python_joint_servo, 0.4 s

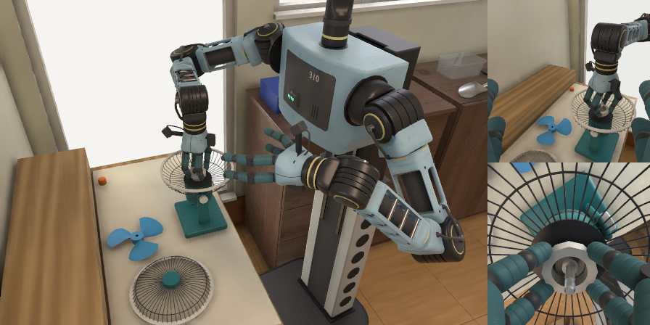R joints 65 44 -75 123 73 -97 -154, 372 -117 197, 0 0 -100, -65 -76 -1, 27, tips 19 -21 130, 19 23 131, -19 23 131, -19 -21 131. L joints -13 36 30 143 -71 68 -128, 361 158 425, 39 -91 -15, -92 -39 -4, 112, tips 19 66 131, 19 -66 131, -19 -66 131, -19 66 131. Torso joints 765. Base. Camera 692 728 883, -39 -71 -59, -88 47 2
right.servo_j([1.132, 0.764, -1.310, 2.150, 1.277, -1.691, -2.682])
right.gripper.move(0.027)
right.move_thumb(0.019, -0.021, 0.130)
right.move_index(0.019, 0.023, 0.131)
right.move_middle(-0.019, 0.023, 0.131)
right.move_ring(-0.019, -0.021, 0.131)
left.servo_j([-0.220, 0.624, 0.524, 2.504, -1.230, 1.194, -2.235])
left.gripper.move(0.112)
left.move_thumb(0.019, 0.066, 0.131)
left.move_index(0.019, -0.066, 0.131)
left.move_middle(-0.019, -0.066, 0.131)
left.move_ring(-0.019, 0.066, 0.131)
torso.move(0.765)
base.move(0.000, 0.000, 0.000)

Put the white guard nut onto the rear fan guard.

right.servo_j([1.118, 0.760, -1.324, 2.138, 1.256, -1.676, -2.688])
right.gripper.move(0.012)
right.move_thumb(0.019, -0.006, 0.125)
right.move_index(0.019, -0.002, 0.121)
right.move_middle(-0.019, -0.001, 0.122)
right.move_ring(-0.019, 0.001, 0.122)
left.servo_j([-0.218, 0.625, 0.522, 2.502, -1.231, 1.194, -2.235])
